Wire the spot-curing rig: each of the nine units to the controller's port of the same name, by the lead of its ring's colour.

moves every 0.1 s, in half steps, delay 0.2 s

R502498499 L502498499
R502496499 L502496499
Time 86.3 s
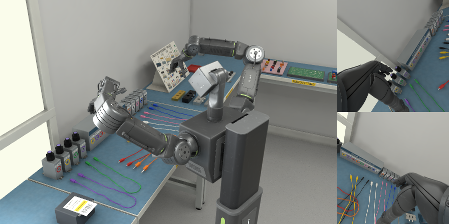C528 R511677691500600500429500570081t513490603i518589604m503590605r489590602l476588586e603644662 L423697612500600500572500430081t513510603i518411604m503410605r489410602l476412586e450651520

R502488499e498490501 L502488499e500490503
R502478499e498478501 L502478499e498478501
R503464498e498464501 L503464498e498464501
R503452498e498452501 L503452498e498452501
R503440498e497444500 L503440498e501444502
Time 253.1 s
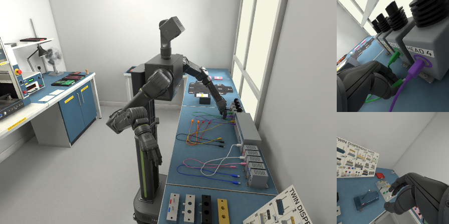C528 R486636402520595477537471412025t512520605i520558605m505558605r492533555l482532550e430640483 L619723640508600496461500408007t512471604i519451605m505451605r492466553l482467548e563626651

Lr500500498
Lt503479491m500510495r500500498l500500498
hold
Lr499500498l500499498
hold
L498500501
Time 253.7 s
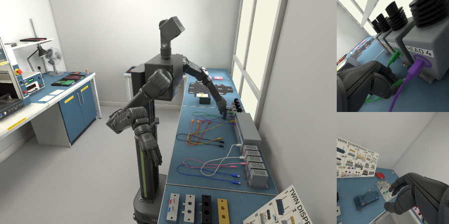C528 R486636402520595477537471412025t512520605i520558605m505558605r492533555l482532550e430640483 L619723640508600496461500408007t512470604i519451606m505451605r492466550l482467545e563626651

L489490504r500499499l500499499
L480476508
L480454510
L486434508500498500500
L488418509500492500500i498512495r500499499e489452539
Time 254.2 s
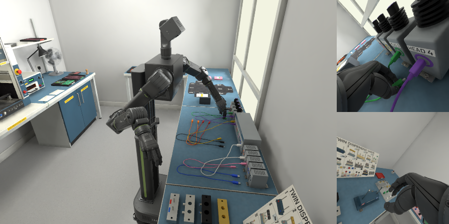C528 R486636402520595477537471412025t512520605i520558605m505558605r492533555l482532550e430640483 L618722641508600496460500408007t513470604i519451606m505451605r492466548l482465543e563625653

L490416513500482500500e491450536
L485428521500470500500
L479448530500460500500
L474470536500456500500
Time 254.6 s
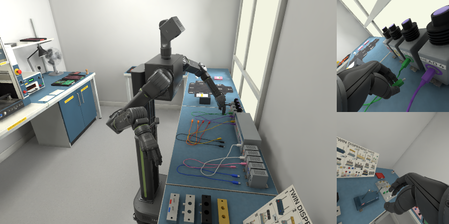C528 R486636402520595477537471412025t512520605i520558605m505558605r492533555l482532550e430640483 L616711642509600497463500407007t513470604i519451605m505451605r492465547l482465543e560618659

L472486539500454500500
L471494542500452500500
L471500542500452500500
L471504542500452500500
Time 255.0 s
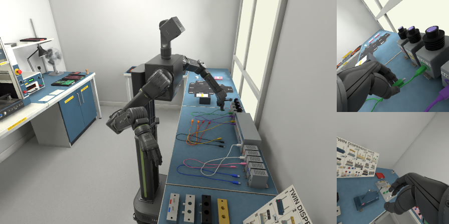C528 R486636402520595477537471412025t512520605i520558605m505558605r492533555l482532550e430640483 L613705647509600498484500401007t513470604i519451605m505451605r492465547l482465543e559615662

L472510539501456502500
L478512532501462502500
L482514524501470502500
L489510515
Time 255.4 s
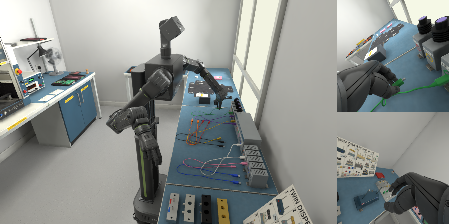C528 R486636402520595477537471412025t512520605i520558605m505558605r492533555l482532550e430640483 L609705654509600501510500400007t513470604i519451605m505451605r492465547l482465543e558615662

hold
L497502503
hold
hold
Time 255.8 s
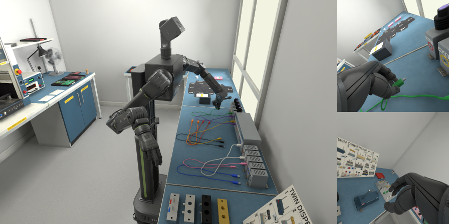C528 R486636402520595477537471412025t512520605i520558605m505558605r492533555l482532550e430640483 L606707657508600502522500403007t513470604i519451605m505451605r492465547l482465543e558616662

B497497497
B490488486
B479476472
B469466460
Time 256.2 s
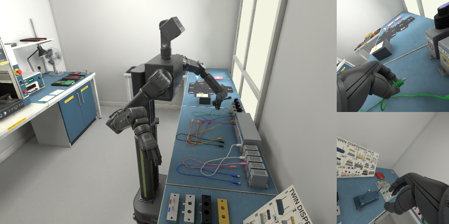C528 R485636402519595477537471412025t512520605i520558605m505558605r492533555l482532550e429640482 L606708656508600502522500402007t513470604i519451605m505451605r492465547l482465543e558616662

L487488490501500497500 B463460455
B463460454
B468465460
B477475470
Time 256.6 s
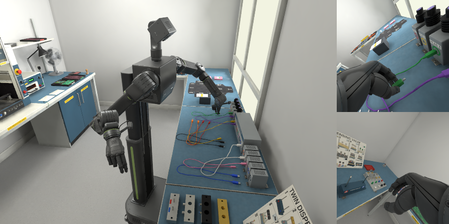C528 R450636392517595475527471408025t512520605i520558605m505558605r492533555l482532550e407640480 L600707631509600501511500401007t513470604i519451605m505451605r492465547l482465543e553616645

B489487485
B498492488
B503484476
B505470458
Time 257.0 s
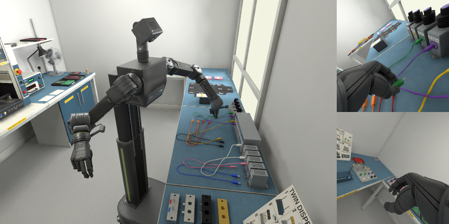C528 R426636388516595474520471406025t512520605i520558605m505558605r492533555l482532550e388640479 L593706615510600501504500400007t513470604i519451605m505451605r492465547l482465543e548616630

Lt502479491i499511496r500499500 B505461447
B504460446
B503467455
B502480473
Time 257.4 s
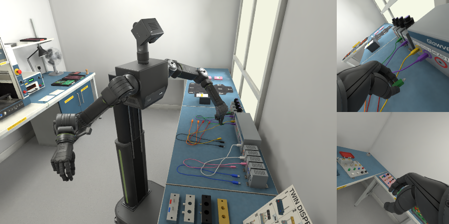C528 R406636381511595472509471405025t512520605i520558605m505558605r492533555l482532550e379640476 L599707586509600499491500400007t512470604i520451605m505451605r492464547l482465543e553616611

hold
hold
hold
hold
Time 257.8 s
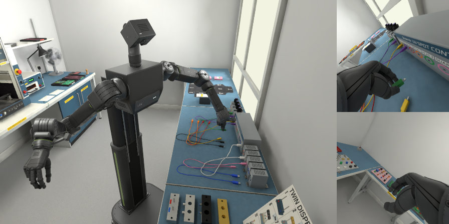C528 R391636378510595472502471404025t512520605i520558605m505558605r492533555l482532550e369640474 L598707570509600499485500401007t512470604i520451606m505451605r492464547l482465543e555616593

hold
hold
hold
hold
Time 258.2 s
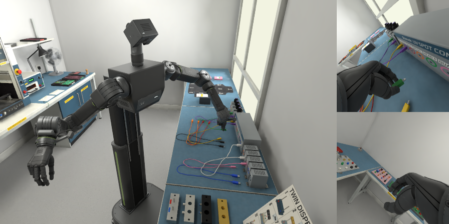C528 R392636378510595472502471404025t512520605i520558605m505558605r492533555l482532550e370640474 L598707570509600499485500401007t512470604i520451606m505451605r492464547l482465543e555616593

hold
hold
hold
hold
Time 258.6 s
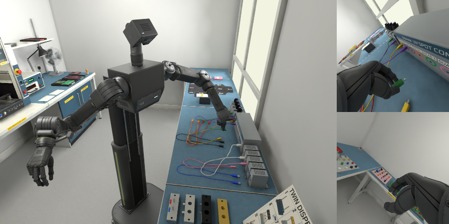C528 R392636379510595471502471404025t512520605i520558605m505558605r492533555l482532550e370640474 L598707571509600499485500401007t512470604i520451606m505451605r492464547l482465543e555616593

hold
hold
hold
hold
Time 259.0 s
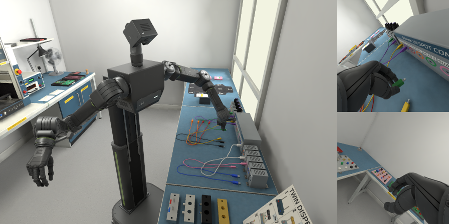C528 R392636378510595472502471404025t512520605i520558605m505558605r492533555l482532550e370640474 L598707570509600499485500401007t512470604i520451606m505451605r492464547l482465543e555616593

hold
L523506497500498500500t504479491
L548514496
L575520494500496500500
L586524494499494498500
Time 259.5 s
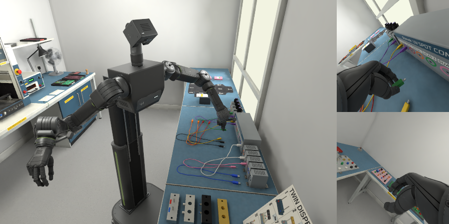C528 R392636378510595471502471404025t512520605i520558605m505558605r492533555l482532550e370640474 L599707570509600499485500401007t513470604i520451606m505451605r492464547l482465543e555616593

L581518494
L566512493
L547504494
L533500496
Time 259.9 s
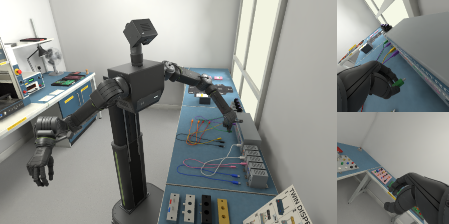C528 R392636378510595472502471404025t512520605i520558605m505558605r492533555l482532550e370640474 L611711570509600499488500401007t513470604i520451606m505451605r492464547l482465543e558621584

L525498497
L518498497
L513498499
hold
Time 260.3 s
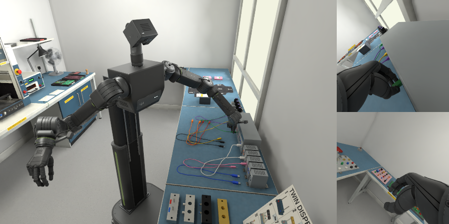C528 R392636378510595472502471404025t512520605i520558605m505558605r492533555l482532550e370640474 L617712569509600499488500401007t513470604i520451606m505451605r492464547l482465543e559624578

hold
hold
hold
L506500498t506468482i496517492m499516491
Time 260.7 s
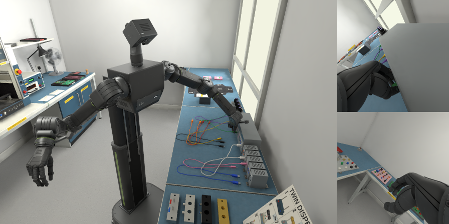C528 R392636378510595471502471404025t512520605i520558605m505558605r492533555l482532550e370640474 L619711569509600499488500401007t512470604i520451606m505451605r492464547l482465543e559624577

L509500496t509456468i495525486m499523485
L511500496t510456467
L513500495
Lm498524485
hold
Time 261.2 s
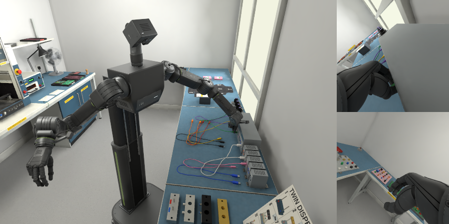C528 R392636378510595471502471404025t512520605i520558605m505558605r492533555l482532550e370640474 L619711568509600499488500401005t511469604i518452605m505451605r492464547l482465543e559625576

hold
L509500494
hold
L509500494
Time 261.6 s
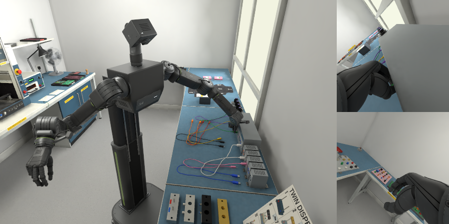C528 R392636378510595471502471404025t512520605i520558605m505558605r492533555l482532550e370640474 L620711568509600499488500401005t511469604i519452605m505451605r492464547l482465543e559625575

hold
L510502494
L514504492
L515504490
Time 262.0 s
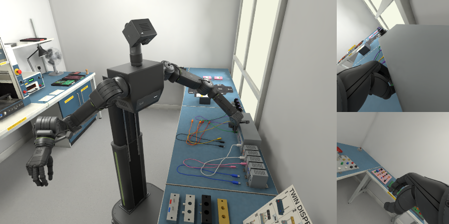C528 R392636379510595471502471404025t512520605i520558605m505558605r492533555l482532550e370640474 L620711568509600499488500401005t511469604i519452605m505451605r492464547l482465543e559625575

L518502486
L520502486t510458468m498524485
L519502488
hold
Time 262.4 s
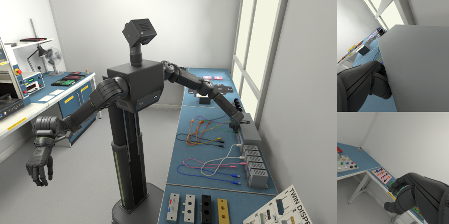C528 R392636379510595471502471404025t512520605i520558605m505558605r492533555l482532550e370640474 L621712568509600499489500401005t511468603i519451606m505451605r492464547l482465543e559626573

hold
hold
L513502490
L509500494
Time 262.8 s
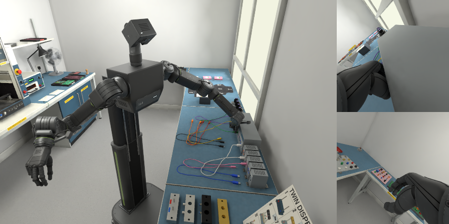C528 R391636379510595471502471404025t512520605i520558605m505558605r492533555l482532550e370640474 L621712568509600499489500401005t509468603i519451606m505450605r492464547l482465543e559626571

L502500499
L498500501
L496500501
L498498501
hold
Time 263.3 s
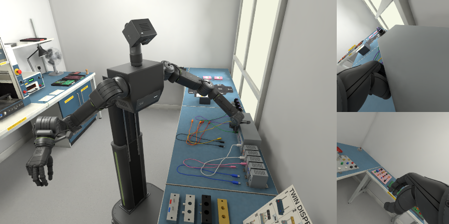C528 R392636379510595471502471404025t512520605i520558605m505558605r492533555l482532550e370640474 L621712568509600499489500401005t510468603i519451606m505450605r492464547l482465543e559626573

hold
hold
hold
Lt504475488i498514494m499513493
Lt499500500i499500500m500501500
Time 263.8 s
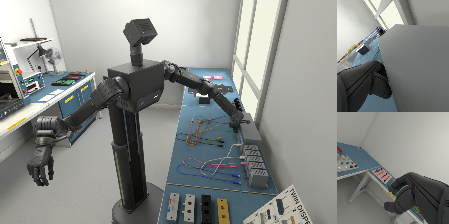C528 R392636378510595472502471404025t512520605i520558605m505558605r492533555l482532550e370640474 L621712568509600499488500401005t511469603i520451606m505451605r492464547l482465543e559625575

Lt500501500i500499500m500499500
L500500500t500501500i500498500m500499500
Lt501501499m500498499
Lt501501500i500498500m500498500
Lt501508500i500493500m500492500r500500501l500500501
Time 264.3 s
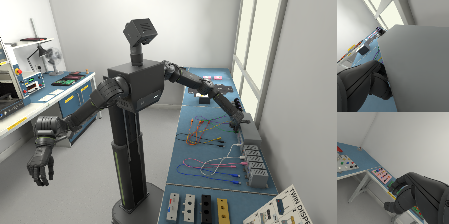C528 R392636378510595471502471404025t512520605i520558605m505558605r492533555l482532550e370640474 L621712568510600499488500401011t510472604i520449606m505448606r492464547l482465543e559625575

Lt501508501m500494500r500502505l501502503
Lr500501504l500502504
Ll500501502
Lr500500502l500500501
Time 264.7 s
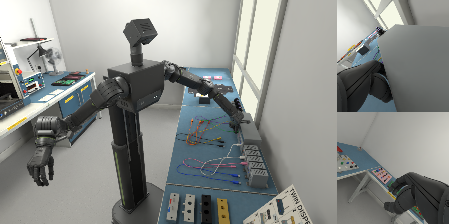C528 R392636378510595472502471404025t512520605i520558605m505558605r492533555l482532550e370640474 L621712568510600499488500401024t512478604i520442606m505442605r492465550l482467545e559625575

Lt501500500l500500501
L490490502r500500502
L478472504l500500501
L458458508r500500502l501500501
L436450512501502502500l501500501e496448577
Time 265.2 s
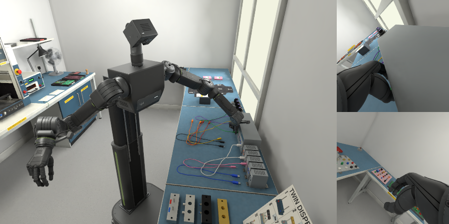C528 R392636378510595472502471404025t512520605i520558605m505558605r492533555l482532550e370640474 L620711568510600499488500401026t513480604i520441606m505441605r492465553l482467548e559625575

L425448521501510502500l500500501e493434585
L428446535501520502500r500501501l500500502
L447442551499530503500
L476436559499538503500
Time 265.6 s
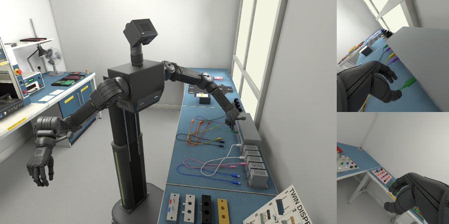C528 R392636378510595471502471404025t512520605i520558605m505558605r492533555l482532550e370640474 L612704570510600499485500401026t513480604i520441606m505441605r492466555l482467549e559618586

R501510504502502499500 L498430559499544503500
R507528506504506499500 L508426553501548502500
R513556512506510500500 L507426545500550500500
R521584515511514500500 L503424535500550500500
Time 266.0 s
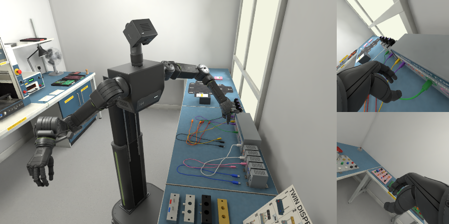C528 R393636379510595472502472404025t512520605i520558605m505558605r492533555l482532550e370640474 L608694578509600497466500406026t513480604i520441606m505441605r492466556l482467550e554608600

R526606522513518499500 L495424526500550500500
R529618525514520499500 L489424515500550500500
R532622526514520499500e529522540 L481426506500550500500
R533622524514520499500e510502535 L475428497500548500500
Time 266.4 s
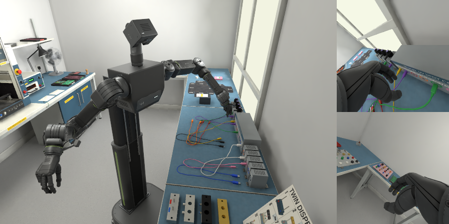C528 R396649381508597476494477403025t512520605i520558605m505558605r492533555l482532550e374644478 L608683584507600495442500418026t513480604i520441606m505441605r492466556l482467550e547599610

R531624524516520498500e505498528 L472434490500542500500
R529626525516522498500e506502521 L473446487500536500500
R530624527516522498500e510506515 L480462488500524500500
R531620524514520499500e507504506 L488478492500514500500
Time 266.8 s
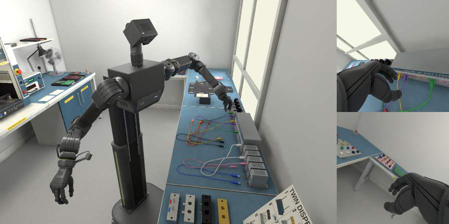C528 R400668385507598483483484403025t512520605i520558605m505558605r492533555l482532550e377647484 L605672583506600493424500435026t513480604i520441606m505441605r492466556l482467550e539591618

R528606521512518497500e499500498 L494490496
R522586517510514498500e498500494
R513560512507510497500e500502496
R507534508
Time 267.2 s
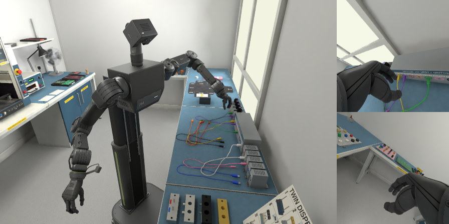C528 R405686389506599490472492404025t512520605i520558605m505558605r492533555l482532550e379648486 L603668582505600493419500442026t513480604i520441606m505441605r492466556l482467550e536588620

hold
hold
hold
R499500498
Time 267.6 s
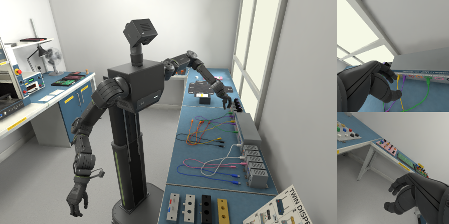C528 R407692391507599492469494405025t512520605i520558605m505558605r492533555l482532550e379648485 L603668582505600493419500442026t513480604i520441606m505441605r492466556l482467550e536588620

hold
hold
hold
R497500497 L499498496
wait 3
R499502498
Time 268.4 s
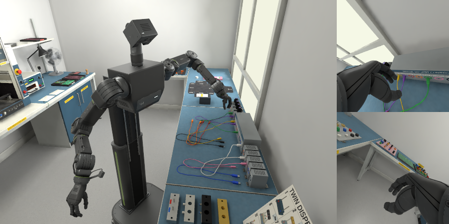C528 R406692390507599492469494405025t512520605i520558605m505558605r492533555l482532550e379648485 L603668582505600493419500442026t513480604i520441606m505441605r492466556l482467550e536588620

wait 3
B498504506
B496510517
B492518530
L501502508 B489526541
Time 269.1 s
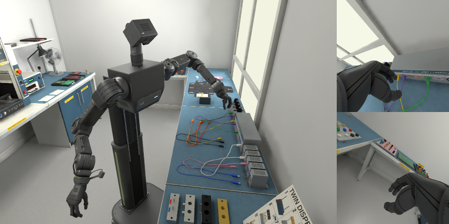C528 R407693390507599492469495405025t512520605i520558605m505558605r492533555l482532550e379648485 L603668583505600493419500441026t513480604i520441606m505441605r492466556l482467550e536588621

R501494508 B485533552
B483538562
B480542570
B478545575
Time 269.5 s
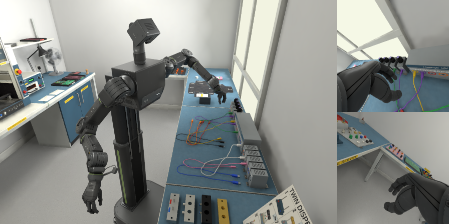C528 R425693397508599493480495402025t512520605i520558605m505558605r492533555l482532550e386648488 L598668609506600494426500433026t513480604i520441606m505441605r492466556l482467550e527588640

B476548579
B476549581
B476549582
B477547580
